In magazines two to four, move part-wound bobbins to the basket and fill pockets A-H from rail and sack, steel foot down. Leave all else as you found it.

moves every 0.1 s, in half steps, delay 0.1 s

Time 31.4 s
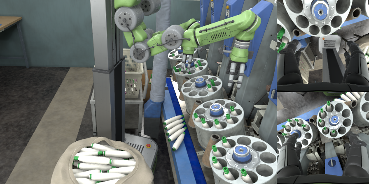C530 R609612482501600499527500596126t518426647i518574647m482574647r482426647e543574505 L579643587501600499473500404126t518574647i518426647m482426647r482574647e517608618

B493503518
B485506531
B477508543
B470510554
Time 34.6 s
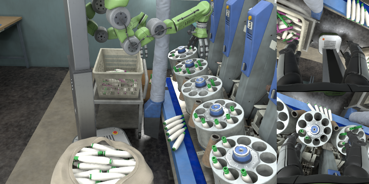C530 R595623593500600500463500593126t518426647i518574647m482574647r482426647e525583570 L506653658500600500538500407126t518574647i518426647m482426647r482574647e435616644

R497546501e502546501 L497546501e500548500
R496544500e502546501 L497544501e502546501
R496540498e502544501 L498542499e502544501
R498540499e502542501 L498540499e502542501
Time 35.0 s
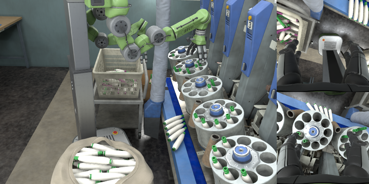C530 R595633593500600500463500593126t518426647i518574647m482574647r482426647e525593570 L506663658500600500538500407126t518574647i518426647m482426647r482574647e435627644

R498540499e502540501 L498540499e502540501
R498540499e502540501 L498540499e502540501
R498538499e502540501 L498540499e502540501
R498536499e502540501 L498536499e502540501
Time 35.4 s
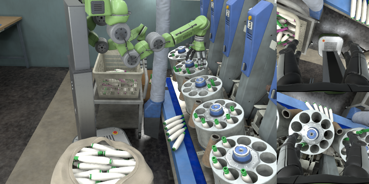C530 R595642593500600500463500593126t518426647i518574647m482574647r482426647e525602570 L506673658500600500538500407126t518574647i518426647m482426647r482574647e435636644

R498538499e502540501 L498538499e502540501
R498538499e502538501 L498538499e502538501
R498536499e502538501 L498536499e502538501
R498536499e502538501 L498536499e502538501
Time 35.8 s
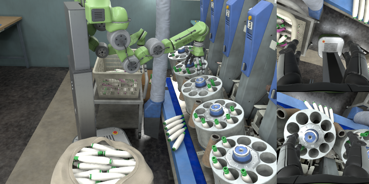C530 R595651593500600500463500593126t518426647i518574647m482574647r482426647e525611570 L506681658500600500538500407126t518574647i518426647m482426647r482574647e435644644

R496530498e502534501 L498532499e502534501
R496520500e502526501 L497522501e504526500
R497508501 Le502512501
hold
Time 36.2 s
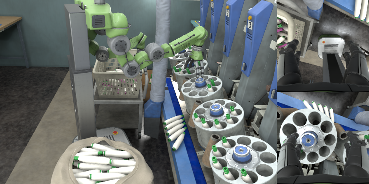C530 R595656593500600500463500593126t518426647i518574647m482574647r482426647e525616570 L506686658500600500538500407126t518574647i518426647m482426647r482574647e435650644

hold
hold
Re503502499 Le503502499
hold
hold
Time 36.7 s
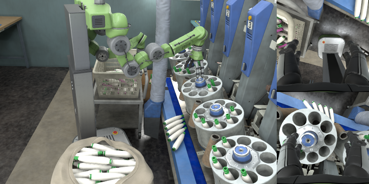C530 R595656593500600500463500593126t518426647i518574647m482574647r482426647e525616570 L506686658500600500538500407126t518574647i518426647m482426647r482574647e435650644

R513488499495500485500t500502500i500498500m500498500r500502500 L505498498502500496500t500498500i500502500m500502500r500498500
R530480501489500469500t500508500i500492500m500492500r500508500 L510498498505498493500t500492500i500508500m500508500r500492500
R533478503487500464500t500512500i500488500m500488500r500512500 L512496498505498493500t500488500i500512500m500512500r500488500
R533478503486498466500t500511500i500489500m500489500r500511500 L512496498503498493500t500489500i500511500m500511500r500489500
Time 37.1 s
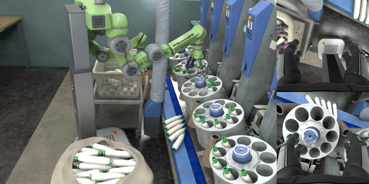C530 R600653593514599495463510592121t518431647i518568647m482568647r482432647e524621572 L508686658503600502538501408122t518569647i518431647m482431647r482569647e436652644

R532480502486498466500t500508500i500489500m500489500r500511500 L513494499503498493500t500492500i500511500m500511500r500489500
R530480501485498463500t500506500i500489500m500489500r500511500 L513496499505498493500t500494500i500511500m500511500r500489500
R529480499484498465500t500505500i500489500m500489500r500511500 L514494497506498492500t500495500i500511500m500511500r500489500
R526480500486498466500t500505500i500489500m500489500r500511500 L514494497504498491500t500495500i500511500m500511500r500489500
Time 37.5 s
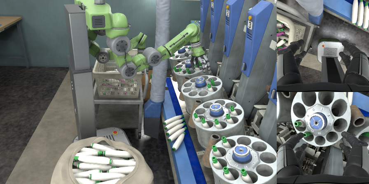C530 R608648593539591484467530589096t518443647i518554647m482554647r482446647e521627575 L511685658508600505540501408096t518558647i518445647m482445647r482555647e437654644

R524480499484498465500t500507500i500489500m500489500r500511500 L514494497503498493500t500493500i500511500m500511500r500489500
R522480498484498465500t500508500i500489500m500489500r500511500 L514494497503498493500t500492500i500511500m500511500r500489500
R522480498483498467500t500509500i500489500m500489500r500511500 L516492498503496493500t500491500i500512500m500512500r500488500
R521480496483498467500t500509500i500495500m500495500r500505500 L514492497503496493500t500491500i500512500m500512500r500488500e504500500
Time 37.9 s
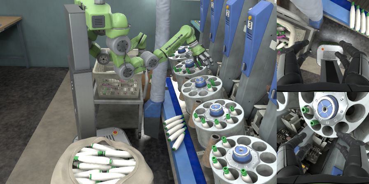C530 R614644593558578476474546585078t518450647i518543647m482543647r482457647e518633576 L515684657513599507541501409078t518551647i518456647m482456647r482544647e438656644

R517480496483496467500t500509500i500495500m500495500r500505500e488520502 L516492498503498493500t500491500i500512500m500512500r500488500e504498500
R516480493481496466500t500508500i500496500m500496500r500504500e476534496 L516492498503498493500t500492500i500511500m500511500r500489500e504498500
R515482491481494466500t500500499i500498499m500498499r500502499 L516490498503496493500t500490500i500506500m500506500r500494500
R513484488481494466500t500508498i500486497m500486497r500514497 L516490498503496493500t500488500i500504500m500504500r500496500
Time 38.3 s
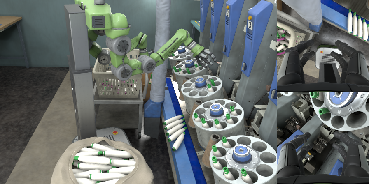C530 R619639592577554468487564576058t518461647i518536647m482536647r482464647e512642576 L519682657519598510544501410051t518539647i518471647m482471647r482529647e439656644

R512486487479494467500t500502500i500499500m500499500r500501500 L516490498503496493500t500495499
R511488485478494469500t500505500 L517490496501496492500t500493498i500513497m500513497r500487497
R509490484477492471500 L517490496501496492500t500497500i500501500m500501500r500499500
R508492482477492471500 L516490498501496492500t500495499i500505498m500505498r500495498
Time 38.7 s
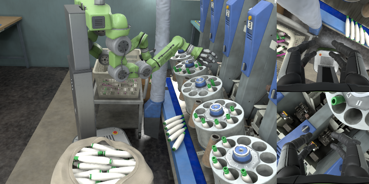C530 R623635589589529465500577564051t518465646i518532647m482532647r482468647e507650573 L523680657524596512547500412035t518529646i518478646m482478646r482522646e441657644

R506492481477490473500 L516488498501496492500t500498501i500494501m500494501r500506501
R504494480474490474500 L517488496501494492500
R503496482473490476500 L519488497501494492500
R501498481472488478500e488516487 L519488497500496494500e519510501
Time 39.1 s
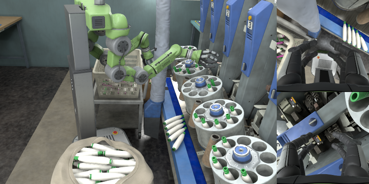C530 R624633585594508468510585551052t518466646i518534647m482534647r482466647e503656569 L527678656528595514550498413034t518526646i518476646m482476646r482524646e443658644

R501498481472488480500 L516488498500496494500
R499498480469486481500 L516488498501496492500
R499498482468486483500 L517488496501494492500
R499496482467488484500 L517488496500494494500
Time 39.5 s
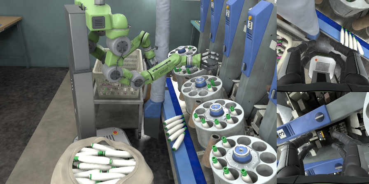C530 R625632581597485479520593530052t518466646i518534647m482534647r482466647e496662563 L532675656533593516553496415036t518526647i518474647m482474647r482526647e447660644

R499496482467488486500 L516488498500496494500
R497498481467488486500 L518488499501496492500
R497496481467490486500 L516488498501496492500
R496496483466490488500 L516488498499494493500
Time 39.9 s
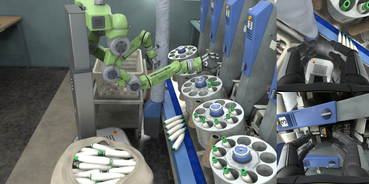C530 R625631578596472494528596508052t518466646i518534647m482534647r482466647e493666558 L536672655537591518556493417036t518526647i518474647m482474647r482526647e450660644

R494496482467490491500 L516488498499494493500
R493498480467490491500 L516486498500496494500
R491500479465490490500 L516486498501496492500
R489502478464490492500 L517488496501494492500
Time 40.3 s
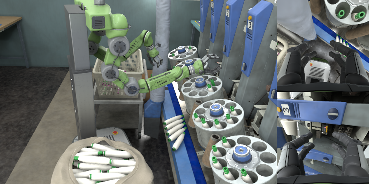C530 R624631574594466509535593486052t518466646i518534647m482534647r482466647e491670555 L540670655541589519559490420036t518526647i518474647m482474647r482526647e453660644

R488502478466488493500 L517490496499494493500
R484504476466488493500 L516488498499496493500
R480508475466488494500 L515488500500496494500
R475510472466488494500 L515488500501494492500
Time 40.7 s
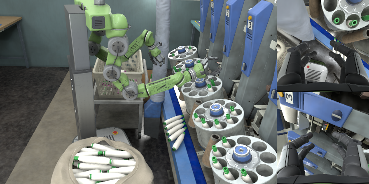C530 R621633570590466526542584465052t518466646i518534647m482534647r482466647e490675552 L545667654545587520561487422036t518526647i518474647m482474647r482526647e456660643

R468510472466486494500 L516488498499494491500
R465512470466486494500 L514488497499496493500
R458514470467484495500 L515488500500496494500
R450516469467482495500 L516488498500494494500
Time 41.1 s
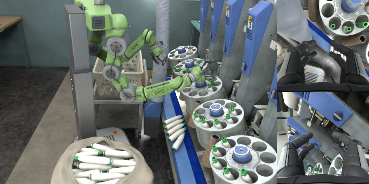C530 R614636563586472543549571449052t518466646i518534647m482534647r482466647e488676549 L549665654549585522563483424036t518526647i518474647m482474647r482526647e459661643

R443518470467482497500 L516488498499494493500
R436520471467482497500 L515488500499496491500
R432524472467482497500 L514488502501496492500
R435524475469484496500 L513490499500494494500
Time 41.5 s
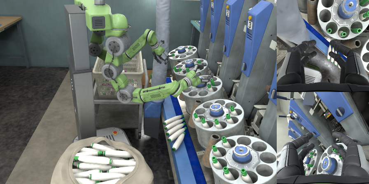C530 R601641557578483560557556440052t518466646i518534647m482534647r482466647e484676548 L553663653552582524565480427036t518526647i518474647m482474647r482526647e461661642

R459516485481490499500 L509492499
hold
L497498501
R499496502500498500500
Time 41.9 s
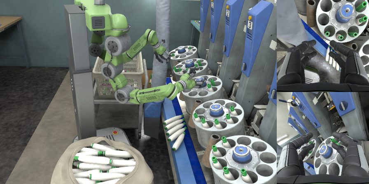C530 R594644555575490566561548437052t518466646i518534647m482534647r482466647e483676547 L555661653553581525567479429036t518526647i518474647m482474647r482526647e463661642

hold
R497498501
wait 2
R497496503
L495498502
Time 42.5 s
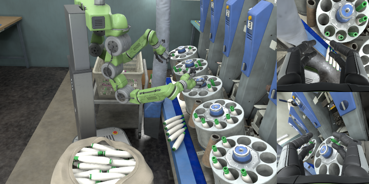C530 R594644555574490566562548438052t518466646i518534647m482534647r482466647e483676547 L554661653553581525567479428036t518526647i518474647m482474647r482526647e462661642

hold
hold
hold
R468514489486494498500 L506496500500498496500
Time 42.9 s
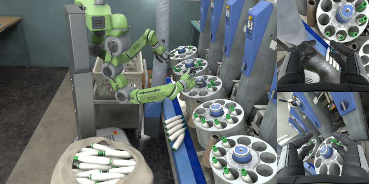C530 R594644555574490566562548438052t518466646i518534647m482534647r482466647e483676547 L554661654553581525567478428036t518526647i518474647m482474647r482526647e462661642

R439530479470488499500 L513492501499496493500
R434540477466488499500 L515488500499494493500
R437546479463488500500 L515490500500494494500
R444552479462490502500 L514492502500496494500
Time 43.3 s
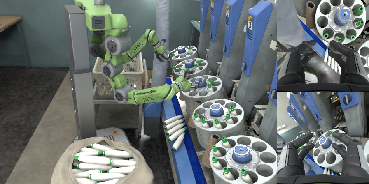C530 R582651551569504572567534434052t518466646i518534647m482534647r482466647e480676547 L557660654556579527568475431036t518526647i518474647m482474647r482526647e465661641

R450558479464490504500 L516490502500496494500
R456562482464490504500 L516492502499494493500
R460564481463492506500 L514492503499494491500
R466570482462492508500 L514492503501494492500
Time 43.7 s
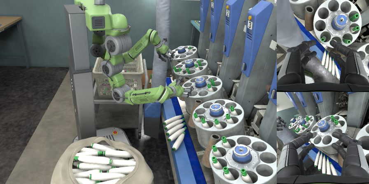C530 R572665546564525572570518431052t518466646i518534647m482534647r482466647e477676549 L561658654558576529569472434036t518526647i518474647m482474647r482526647e467661641

R474572485464492509500 L514494503500494494500
R479578487465492512500 L513496505499494493500
R483582489464492513500 L512498507499494493500
R487586490465492516500 L513500510500494494500
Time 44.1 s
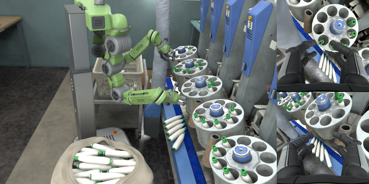C530 R567682543557549566573504432052t518466646i518534647m482534647r482466647e476677550 L565657655561573531571468437036t518526647i518474647m482474647r482526647e469661641

R489588489467492517500 L513502512500494494500
R493592491469492517500 L510504513500494494500
R499594493468492519500 L509506515500494494500
R502598494469492522500 L508512516500496494500
